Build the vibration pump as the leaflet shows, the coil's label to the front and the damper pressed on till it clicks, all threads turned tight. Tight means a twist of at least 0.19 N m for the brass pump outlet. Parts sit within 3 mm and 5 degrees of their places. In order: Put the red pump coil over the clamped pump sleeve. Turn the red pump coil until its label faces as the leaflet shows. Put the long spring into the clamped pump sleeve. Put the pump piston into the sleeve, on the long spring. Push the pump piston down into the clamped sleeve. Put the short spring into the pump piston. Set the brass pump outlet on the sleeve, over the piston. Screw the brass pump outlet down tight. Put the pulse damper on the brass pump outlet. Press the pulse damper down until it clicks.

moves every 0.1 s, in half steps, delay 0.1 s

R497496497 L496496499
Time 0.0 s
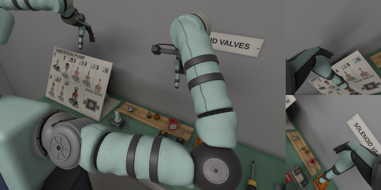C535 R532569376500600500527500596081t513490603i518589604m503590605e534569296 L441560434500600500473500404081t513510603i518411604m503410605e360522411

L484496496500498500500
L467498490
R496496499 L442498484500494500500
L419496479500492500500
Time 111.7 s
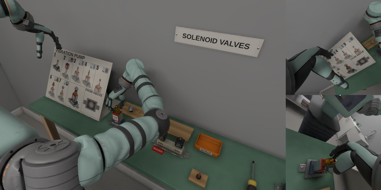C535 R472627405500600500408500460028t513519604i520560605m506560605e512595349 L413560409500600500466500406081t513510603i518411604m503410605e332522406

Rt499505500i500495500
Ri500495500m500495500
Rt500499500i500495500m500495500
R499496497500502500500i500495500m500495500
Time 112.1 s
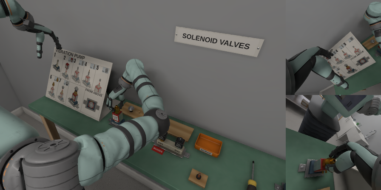C535 R472627405500600500408500460020t512521605i520554605m506555605e512595349 L413560409500600500466500406081t513510603i518411604m503410605e332522406

R499496497500510500500i500495500m500500499
R499498497501546498500i500495500m500501499
R499498497501586498500t501509498i499497499m499495498
R502498497500604500500t502518495i498494497m499491497e539536432
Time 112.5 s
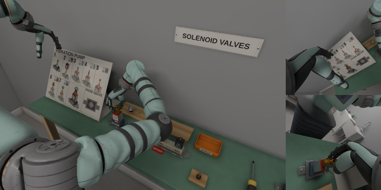C535 R472627405501600500400501494019t513521604i521551606m505554605e517598343 L413560409500600500466500406081t513510603i518411604m503410605e332522406

R501498498501608503500t502523493i498491496m499488496
R500498500502610501500t502520494i498490496
R500498500502610501500t501518494m500487495e526504450
R501498498502608501500
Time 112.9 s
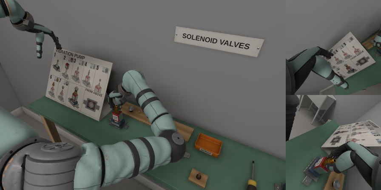C535 R472627405501600500428501569015t513524604i520551605m505554605e524602330 L413560409500600500466500406081t513510603i518411604m503410605e332522406

R501498498500608500500e511488488
R503498499500610500500
R501498498500610500500
R502498497500610500500
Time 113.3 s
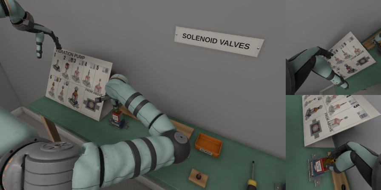C535 R472627406500600499501501600015t513525604i520551605m506554606e524597332 L413560410500600500466500406081t513510603i518411604m503410605e332522406

R502498497500610500500
R502498497501610498500
R502498497501602498500
R503496495499564497500e469450547
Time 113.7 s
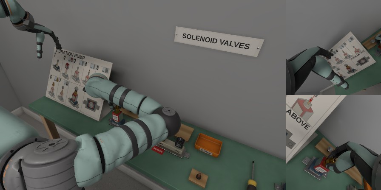C535 R472627406499600500566500575015t513525604i520551605m506554606e519589343 L413560410500600500466500406081t513510603i518411604m503410605e332522406

R503496495499522497500
hold
hold
R500496496500500500500
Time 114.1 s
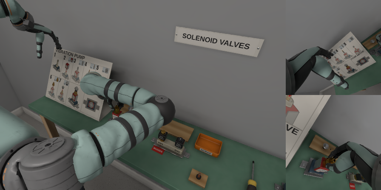C535 R472627406500600501579500561015t514524604i520551605m506553606e515582349 L413560410500600500466500406081t513510603i518411604m503410605e332522406

hold
Rt499518494m499487494
hold
Rt499515495i499492497m499488495
Rt500506498i499497499m500495498
R501498494498500499500t501500500i500501500m501500500
Rt500499500i500501500m501501500
R499496495498498499500t500499500i500501500m500502500
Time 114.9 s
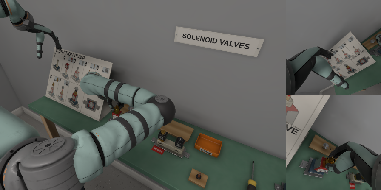C535 R472627406500600500579500561019t514523604i521553605m506555606e515582349 L413560409500600500466500406081t513510603i518411604m503410605e332522406

R499496495500468500500t500498500i499502500m500502500
R500498496500430500500t500496500i499504500m500504500
R501498494500410500500t499497500i499506499m500504499
R500498496501404498500
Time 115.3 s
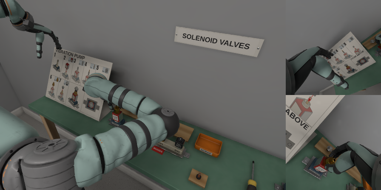C535 R472627405499600499546501589026t514520604i520557605m506559606e520594340 L413560409500600500466500406081t513510603i518411604m503410605e332522406

R501498498501404498500i500503500m500501499
R501498498500404500500
R501498498502404501500m500499500
R499498497502402501500i500499500e504522477
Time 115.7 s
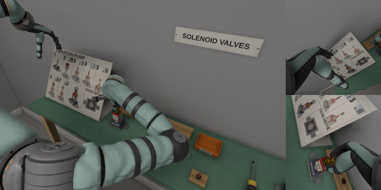C535 R472627405500600500476501597028t513519604i520560605m505560605e525600329 L413560409500600500466500406081t513510603i518411604m503410605e332522406

R499496497500404500500
R500496500500404500500
R500496500500404500500e481506533
R498498499500404500500
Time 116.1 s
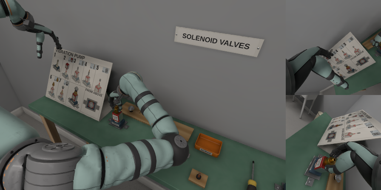C535 R472627405500600500417501556028t513519604i520560605m505559605e523602331 L413560409500600500466500406081t513510603i518411604m503410605e332522406

R498498499500404500500
R499496497500404500500
R498496496500404500500
R497496498500408500500
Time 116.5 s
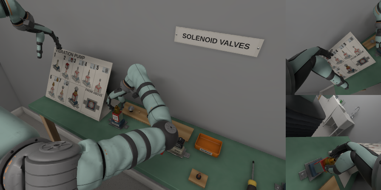C535 R472627405500600500401500486028t513519604i520559605m505559605e516598344 L413560409500600500466500406081t513510603i518411604m503410605e332522406

R498496499500438500500
R499496497501476498500
hold
hold
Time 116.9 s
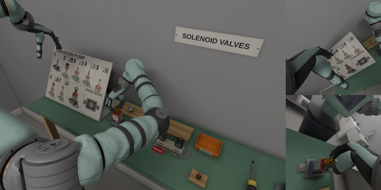C535 R472627405500600500409500459028t513519604i520559605m505559605e513595349 L413560410500600500466500406081t513510603i518411604m503410605e332522406

hold
R498498499500500500500
R498498499t499503500i500496500m500496500
Rt499504500
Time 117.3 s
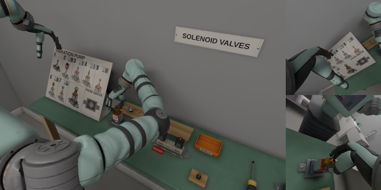C535 R472627405500600500409500459026t513520604i520559605m505559605e512595349 L413560409500600500466500406081t513510603i518411604m503410605e332522406

Ri500496500m500496500
R499498497500502500500t500499500i500496500m500496500
R499498497t500498500i500496500m500496500
Ri500496500m500495500
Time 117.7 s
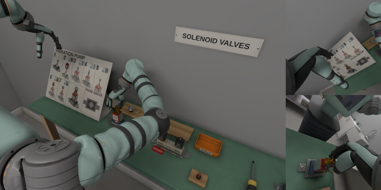C535 R472627405500600500408500460021t512520604i520553605m505554605e513595349 L413560409500600500466500406081t513510603i518411604m503410605e332522406

R499496497500518500500i500495500m500501500
R501498498500560500500t500503500i500499500m500499500
R502498497500594500500t501511498i499496498m500495498e538540439
R502498497502606501500t502519495i498492497m499491496
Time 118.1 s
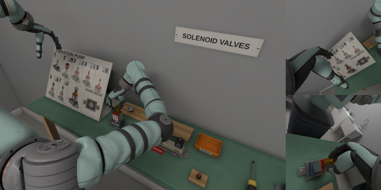C535 R472627405501600499400501500018t512522604i520552605m506554606e518599342 L413560409500600500466500406081t513510603i518411604m503410605e332522406

R501498498502608501500t502520493i498490496m499489494
R501498498500610500500t503518494m499488495
R501496498500610500500e524500454
R501496498502608501500
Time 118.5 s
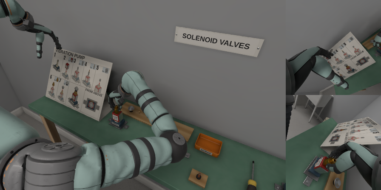C535 R472627405501600499432501573016t512524604i520552605m505554605e524601329 L413560409500600500466500406081t513510603i518411604m503410605e332522406

R501498498502608501500t502517495m500488495
R499498497502610501500e496484519
R500496496500610500500
R500496496500610500500
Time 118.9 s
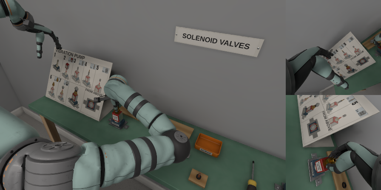C535 R472627406499600499507501600016t512524604i520552605m505554605e524597332 L413560410500600500466500406081t513510603i518411604m503410605e332522406

R501498498501610498500
R499498497499610497500
R500496496499592497500
R502496497499550497500
